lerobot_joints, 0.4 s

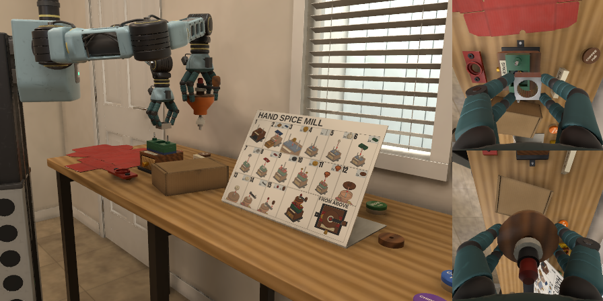R joints 92 40 -80 96 -87 102 -147, 490 -158 301, 0 0 -100, 92 39 0, 76, tips 19 -45 131, 19 47 131, -19 47 131, -19 -45 131. L joints 109 37 -118 114 -83 69 94, 418 122 185, 1 1 -100, 93 38 1, 38, tips 18 27 130, 19 -27 131, -19 -27 131, -19 27 131. Torso joints 819. Base. Camera 148 -1403 406, 32 92 -21, 95 -33 1
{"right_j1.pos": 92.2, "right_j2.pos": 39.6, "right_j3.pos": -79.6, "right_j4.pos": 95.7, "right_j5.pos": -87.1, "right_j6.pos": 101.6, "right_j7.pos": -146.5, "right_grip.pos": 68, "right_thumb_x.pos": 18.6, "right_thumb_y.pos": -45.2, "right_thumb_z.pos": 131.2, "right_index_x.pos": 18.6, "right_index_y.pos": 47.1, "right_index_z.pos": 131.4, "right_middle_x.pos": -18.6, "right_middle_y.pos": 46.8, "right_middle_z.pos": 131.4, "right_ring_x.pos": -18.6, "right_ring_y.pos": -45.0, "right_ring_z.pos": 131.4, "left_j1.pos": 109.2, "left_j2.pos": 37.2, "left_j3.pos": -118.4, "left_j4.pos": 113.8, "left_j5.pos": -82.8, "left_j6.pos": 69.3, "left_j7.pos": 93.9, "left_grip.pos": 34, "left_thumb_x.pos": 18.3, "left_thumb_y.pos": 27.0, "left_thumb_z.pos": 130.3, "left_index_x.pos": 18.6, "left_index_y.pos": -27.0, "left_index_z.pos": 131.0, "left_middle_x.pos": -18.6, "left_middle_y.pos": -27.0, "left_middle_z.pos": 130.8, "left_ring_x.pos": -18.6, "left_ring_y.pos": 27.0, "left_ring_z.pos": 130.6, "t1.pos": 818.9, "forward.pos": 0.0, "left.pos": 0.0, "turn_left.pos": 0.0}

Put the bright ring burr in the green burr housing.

{"right_j1.pos": 92.3, "right_j2.pos": 39.8, "right_j3.pos": -79.5, "right_j4.pos": 95.9, "right_j5.pos": -87.1, "right_j6.pos": 101.6, "right_j7.pos": -146.4, "right_grip.pos": 55, "right_thumb_x.pos": 17.7, "right_thumb_y.pos": -16.7, "right_thumb_z.pos": 128.0, "right_index_x.pos": 23.6, "right_index_y.pos": 4.1, "right_index_z.pos": 122.4, "right_middle_x.pos": -13.6, "right_middle_y.pos": 4.7, "right_middle_z.pos": 122.4, "right_ring_x.pos": -13.6, "right_ring_y.pos": -5.0, "right_ring_z.pos": 122.4, "left_j1.pos": 105.6, "left_j2.pos": 32.6, "left_j3.pos": -120.1, "left_j4.pos": 114.1, "left_j5.pos": -86.5, "left_j6.pos": 65.2, "left_j7.pos": 100.5, "left_grip.pos": 20, "left_thumb_x.pos": 18.3, "left_thumb_y.pos": 11.1, "left_thumb_z.pos": 125.8, "left_index_x.pos": 18.6, "left_index_y.pos": -0.9, "left_index_z.pos": 122.2, "left_middle_x.pos": -18.6, "left_middle_y.pos": -2.6, "left_middle_z.pos": 122.3, "left_ring_x.pos": -18.6, "left_ring_y.pos": 2.0, "left_ring_z.pos": 121.8, "t1.pos": 819.5, "forward.pos": 0.0, "left.pos": -0.1, "turn_left.pos": 0.0}
